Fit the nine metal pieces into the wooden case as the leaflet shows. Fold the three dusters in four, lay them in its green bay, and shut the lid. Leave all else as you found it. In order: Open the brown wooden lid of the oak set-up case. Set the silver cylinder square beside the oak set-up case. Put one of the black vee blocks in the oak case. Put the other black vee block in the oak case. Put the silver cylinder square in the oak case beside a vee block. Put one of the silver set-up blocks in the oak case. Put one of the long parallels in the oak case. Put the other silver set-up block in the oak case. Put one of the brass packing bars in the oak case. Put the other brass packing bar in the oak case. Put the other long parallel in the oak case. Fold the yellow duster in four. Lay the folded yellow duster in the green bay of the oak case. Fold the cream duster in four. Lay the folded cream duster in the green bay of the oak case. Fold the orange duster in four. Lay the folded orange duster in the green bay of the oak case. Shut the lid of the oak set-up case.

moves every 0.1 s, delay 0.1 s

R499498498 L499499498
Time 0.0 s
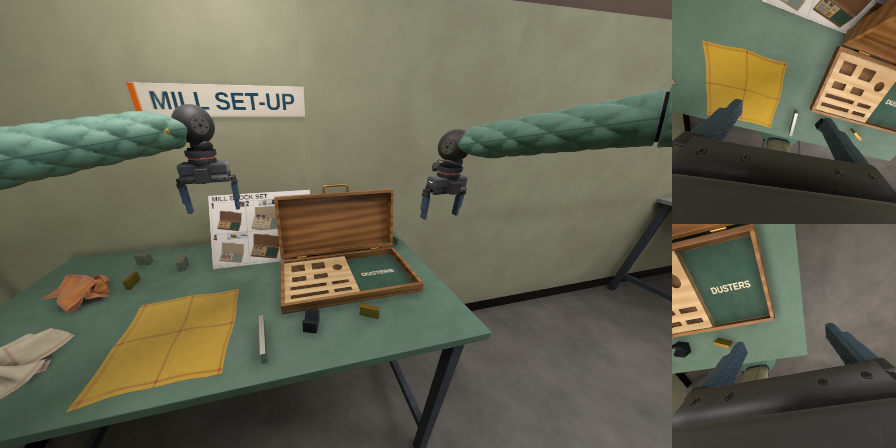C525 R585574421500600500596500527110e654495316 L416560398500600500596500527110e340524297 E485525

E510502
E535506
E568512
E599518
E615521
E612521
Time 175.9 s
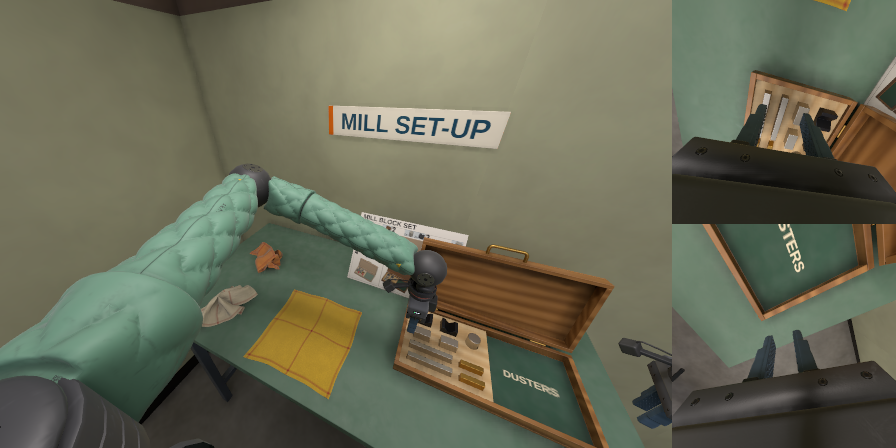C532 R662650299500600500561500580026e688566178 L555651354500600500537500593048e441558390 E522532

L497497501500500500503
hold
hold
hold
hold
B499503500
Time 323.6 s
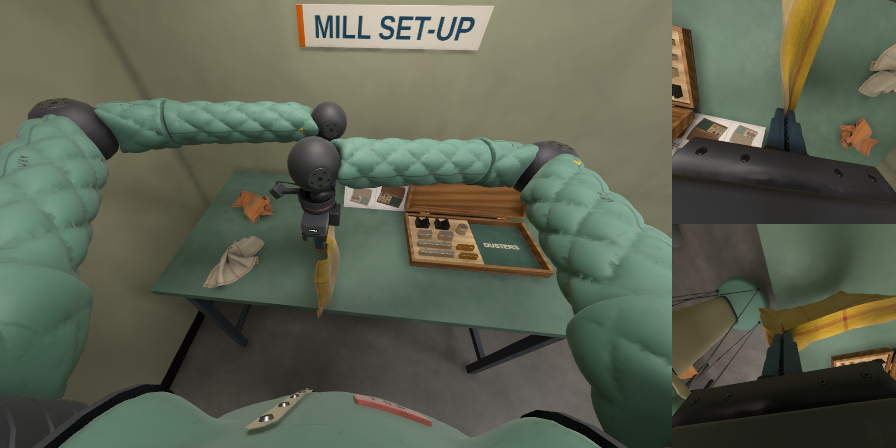C547 R491608332500600499509501600003e613570354 L496614389501600501400501510003e375550355 E503547

hold
hold
R502499498 L503499499
hold
hold
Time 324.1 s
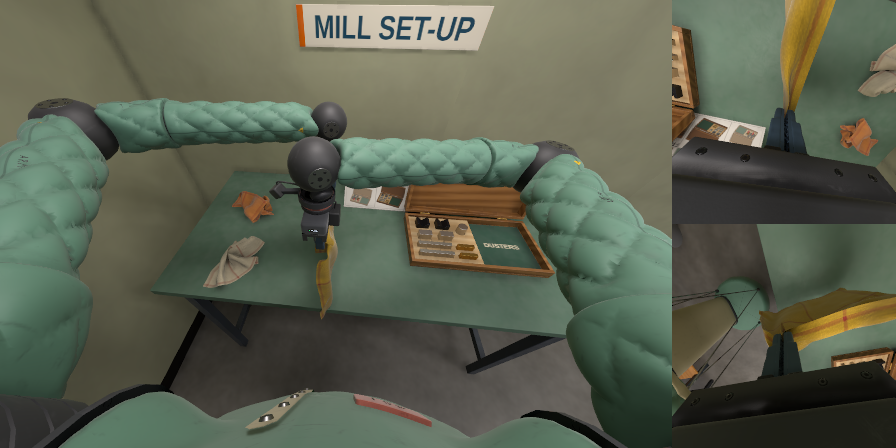C547 R491608332500600499509501600003e613570354 L497614389501600501400501509003e375550355 E503547

hold
hold
hold
hold
hold
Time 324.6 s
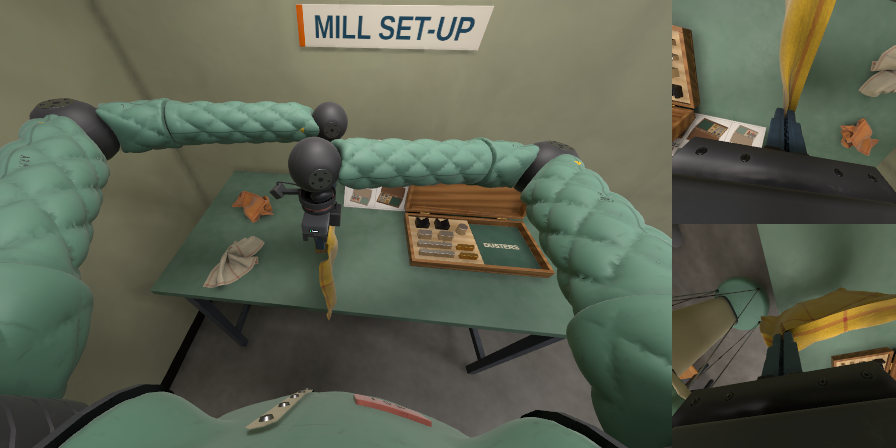C547 R492608332500600499509501600003e613570354 L497614389501600501400501510003e375550355 E503547

hold
hold
hold
hold
hold
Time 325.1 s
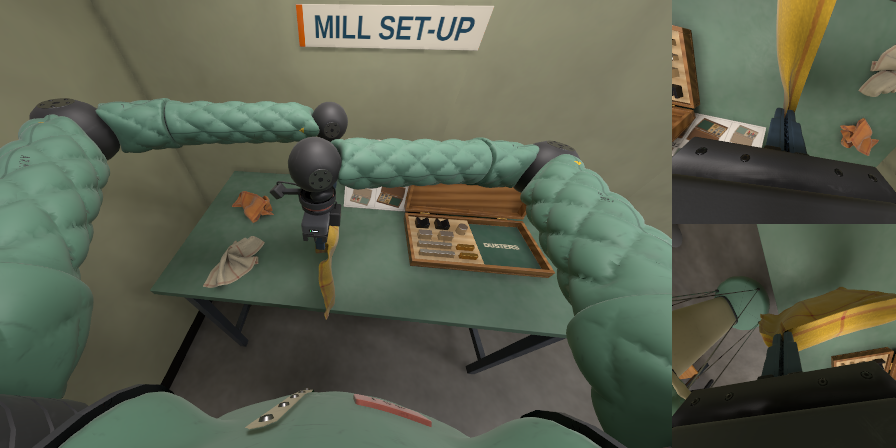C547 R492608332500600499509501600003e613570354 L497614389501600501400501510003e375550355 E503547

hold
hold
hold
hold
hold
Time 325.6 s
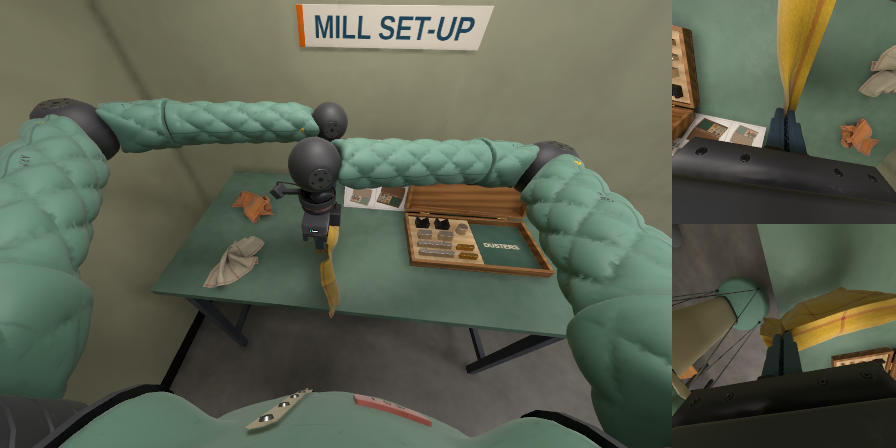C547 R492608332500600499509501600003e613570354 L497614389501600501400501510003e375550355 E503547

hold
hold
hold
hold
hold
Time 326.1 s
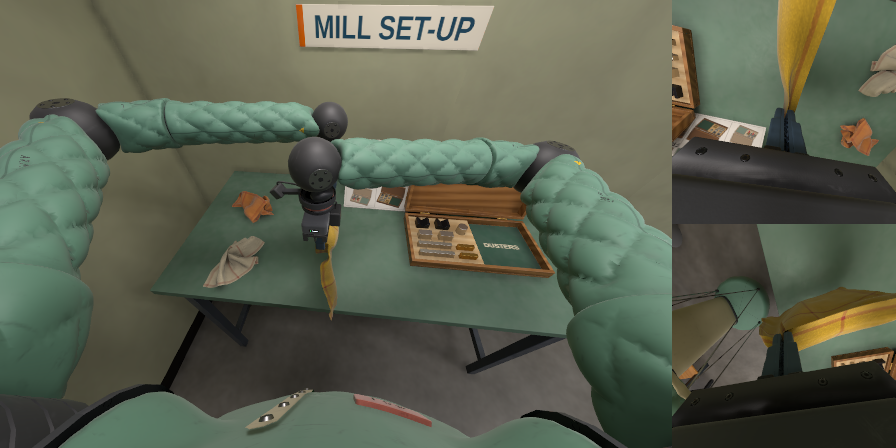C547 R492608332500600499509501600003e613570354 L497614389501600501400501510003e375550355 E503547

hold
hold
hold
hold
hold
hold
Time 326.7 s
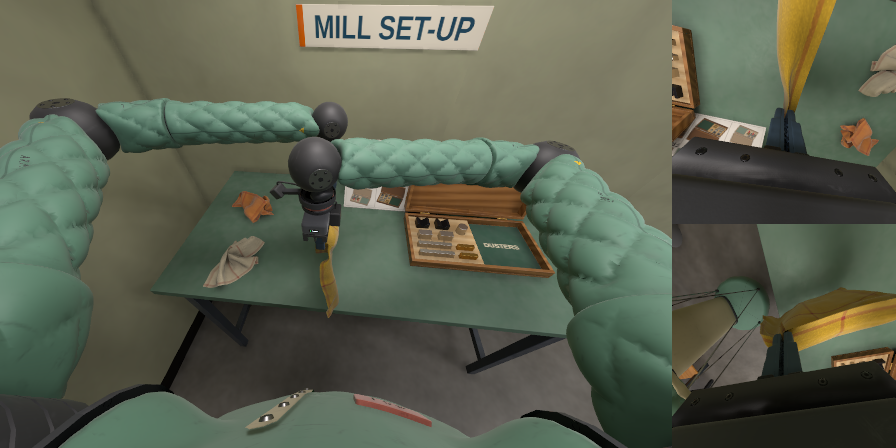C547 R492608332500600499509501600003e613570354 L497614389501600501400501510003e375550355 E503547

hold
hold
hold
hold
R500500499 L501498498
R500502499 L501497498
